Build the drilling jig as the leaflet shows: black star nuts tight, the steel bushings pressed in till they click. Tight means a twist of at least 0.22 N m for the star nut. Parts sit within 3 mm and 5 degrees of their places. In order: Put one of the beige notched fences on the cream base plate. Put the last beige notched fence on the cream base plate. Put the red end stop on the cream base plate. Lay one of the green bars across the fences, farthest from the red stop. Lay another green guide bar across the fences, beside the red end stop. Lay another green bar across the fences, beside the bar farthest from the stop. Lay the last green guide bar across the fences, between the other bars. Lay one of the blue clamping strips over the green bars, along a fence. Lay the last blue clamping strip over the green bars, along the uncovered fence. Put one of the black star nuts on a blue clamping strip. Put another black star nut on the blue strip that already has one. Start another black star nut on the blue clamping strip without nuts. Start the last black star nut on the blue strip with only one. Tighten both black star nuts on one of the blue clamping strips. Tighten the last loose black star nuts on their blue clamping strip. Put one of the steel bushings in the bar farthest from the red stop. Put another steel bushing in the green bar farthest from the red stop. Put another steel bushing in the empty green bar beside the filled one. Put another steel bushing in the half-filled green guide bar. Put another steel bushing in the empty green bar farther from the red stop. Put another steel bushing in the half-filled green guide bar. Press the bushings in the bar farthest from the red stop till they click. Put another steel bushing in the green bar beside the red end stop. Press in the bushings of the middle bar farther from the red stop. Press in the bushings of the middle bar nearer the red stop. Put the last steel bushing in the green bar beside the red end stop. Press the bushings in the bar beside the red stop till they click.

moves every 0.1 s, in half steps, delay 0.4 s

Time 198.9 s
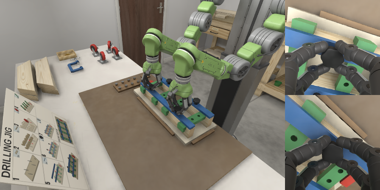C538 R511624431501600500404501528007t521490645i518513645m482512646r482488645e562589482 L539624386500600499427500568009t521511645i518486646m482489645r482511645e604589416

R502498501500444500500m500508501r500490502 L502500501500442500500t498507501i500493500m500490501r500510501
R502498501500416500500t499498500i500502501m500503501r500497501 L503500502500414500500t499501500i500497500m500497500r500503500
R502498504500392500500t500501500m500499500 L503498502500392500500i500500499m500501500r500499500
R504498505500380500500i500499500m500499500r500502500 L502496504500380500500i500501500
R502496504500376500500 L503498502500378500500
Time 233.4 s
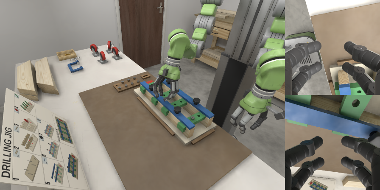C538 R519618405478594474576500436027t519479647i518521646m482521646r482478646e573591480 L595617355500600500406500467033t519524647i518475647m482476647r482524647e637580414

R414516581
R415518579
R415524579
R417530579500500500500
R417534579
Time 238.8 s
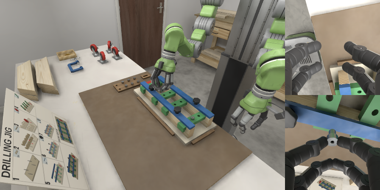C538 R524615409477594474576501435010t519487645i518514645m482505642r482495642e577593481 L595617355500600500406500467033t519524647i518475647m482476647r482524647e637580414

R589510434
R583510440
R574508447
R552514464
R529520483
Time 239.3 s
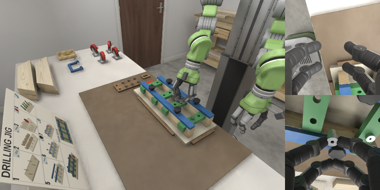C538 R547619391477594475576501435010t519487645i518514645m482505642r482495642e586591472 L595617355500600500406500467033t519524647i518475647m482476647r482524647e637580414

R508514498
R502504504
R500498504498500499500
hold
R501498503
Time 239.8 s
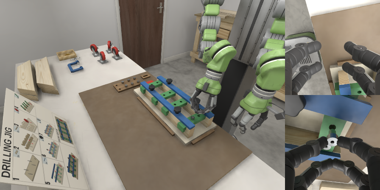C538 R561623380477594475576501435010t519487645i518514645m482505642r482495642e591589467 L595617355500600500406500467033t519524647i518475647m482476647r482524647e637580414

R500500504
R499502506
R497506505498500499500
R498508503
R501512503
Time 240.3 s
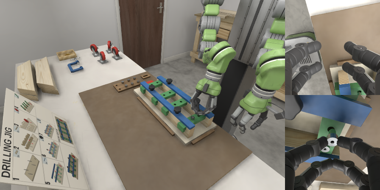C538 R561623380478594474576500435010t519487645i518514645m482505642r482495642e591590468 L595617355500600500406500467033t519524647i518475647m482476647r482524647e637580414

R502512504
hold
R501500503
hold
hold
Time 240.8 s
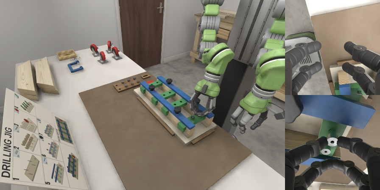C538 R561626380478594473576499435010t519487645i518514645m482505642r482495642e591591469 L595617355500600500406500467033t519524647i518475647m482476647r482524647e637580414

hold
hold
R500498504
hold
hold
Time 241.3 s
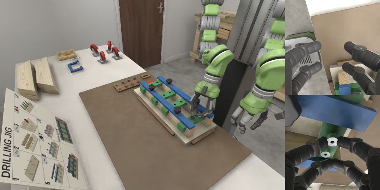C538 R561626380478594473576499435010t519487645i518514645m482505642r482495642e591591469 L595617355500600500406500467033t519524647i518475647m482476647r482524647e637580414

hold
R501502503t500515493i500477489m500483491r500517491
R501506503t499500500i500499500m500499500r500501500
Rt500499500i500501500m500501500r500499500
Rt500499500i500501500m500501500r500499500
Rt500499499i500501499m500501499r500499499
Rt500498500i500502500m500502500r500498500
Rt500494500i500505500m500509501r500492501
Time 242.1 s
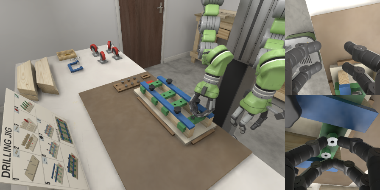C538 R560627381478594474576499435013t518486646i518515646m482506643r482494643e591591469 L595617355500600500406500467033t519524647i518475647m482476647r482524647e637580414

Rt500494501i500505501m500511503r500489503
Rt500496501i500503501m500510503r500490503
R500496504m500507503r500493503
R499478506r500496501
R493460512m500503501
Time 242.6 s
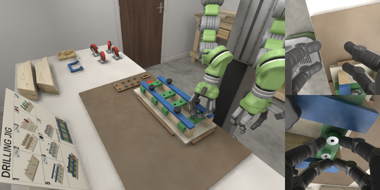C538 R560627381478594473576499435022t518481646i518519646m482512643r482488643e591591469 L595617355500600500406500467033t519524647i518475647m482476647r482524647e637580414

R468458534500506500500
R440468560503510499500r500499500
R425480578503514499500
R416488585501514498500i500501500
R414494588501516498500
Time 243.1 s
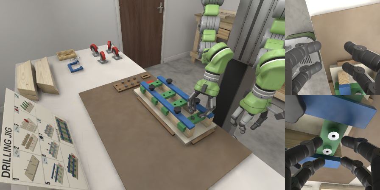C538 R559622382478594473576499434027t518479647i518521647m482521647r482479646e590591470 L595617355500600500406500467033t519524647i518475647m482476647r482524647e637580414

R415494587503516499500
R415494587503516499500
R413494585502516501500
R413496585502516501500
R415494587502516501500
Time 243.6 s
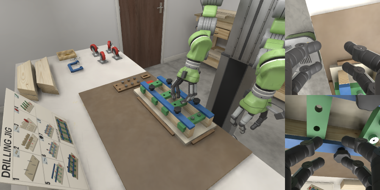C538 R539618402476594477567498426027t518478647i518522647m482521647r482479646e582594480 L595617355500600500406500467033t519524647i518475647m482476647r482524647e637580414

R415496587502516501500
R415494587502514501500
R416496585502514501500
R416500585502516501500
R417514583502516501500
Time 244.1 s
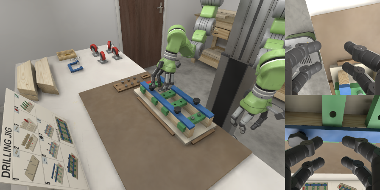C538 R516617424473594481556499417028t518478647i518522647m482521647r482479646e574596489 L595617355500600500406500467033t519524647i518475647m482476647r482524647e637580414

R420526582502514501500
R421536581501514503500
R422540579501514503500
R422540579501514503500
R424540580499514502500
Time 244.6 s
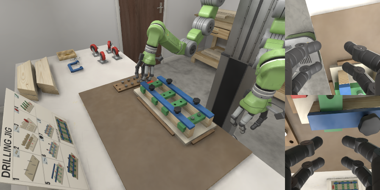C538 R494619445471595485545500411028t518478647i518522647m482521647r482479646e566596496 L595617355500600500406500467033t519524647i518475647m482476647r482524647e637580414

R422542579498514503500
R427544575500514504500
R442548561501512503500
R462550540501508503500
R481544519
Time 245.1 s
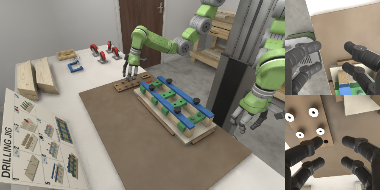C538 R473629466469594489533500406028t518478647i518522647m482521647r482479646e558595504 L595617355500600500406500467033t519524647i518475647m482476647r482524647e637580414

R497532505
R503516499499500502500
hold
hold
hold
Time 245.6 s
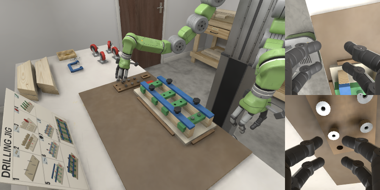C538 R461642478467594492526501404028t518478647i518522647m482521647r482479646e555595507 L595617355500600500406500467033t519524647i518475647m482476647r482524647e637580414

hold
R503500499
hold
hold
hold
R503498499500504500500t500506500i500494500m500494500r500505500
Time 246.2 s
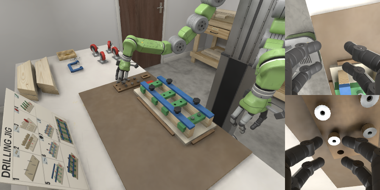C538 R461643477467594491526500404028t518478647i518522647m482521647r482479646e555595507 L595617355500600500406500467033t519524647i518475647m482476647r482524647e637580414

R504498498498508499500t500511500i500489500m500489500r500510500
Rt500504499i500494498m500493498r500506499
Rt500514494i500479491m500479491r500521492
Rt500524487i500466480m500467480r500533481
Rt500531482i500460474m500463475r500537475
Rm500469478r500531478
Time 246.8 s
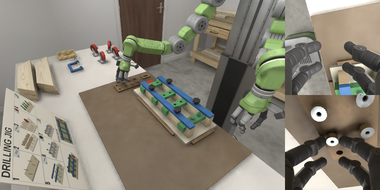C538 R462643477467594492523500403015t518485647i518516647m482514647r482486646e555595507 L595617355500600500406500467033t519524647i518475647m482476647r482524647e637580414

R502494501i500460474r500531478
R503478499
R503462499
R509450494
R517444487
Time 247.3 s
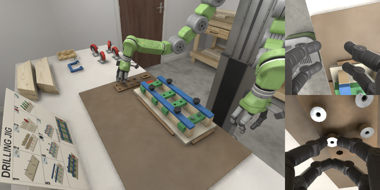C538 R462643477467594492523500403010t518487645i518513645m482504642r482495642e555595507 L595617355500600500406500467033t519524647i518475647m482476647r482524647e637580414

R541446464
R561452441
R574456428
R576456424
R577456423
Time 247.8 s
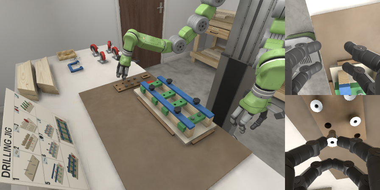C538 R466631473467594492523500403010t518487645i518513645m482504642r482495642e556594505 L595617355500600500406500467033t519524647i518475647m482476647r482524647e637580414

R578458425
R578462425
R580464422
R580466422
R581470420
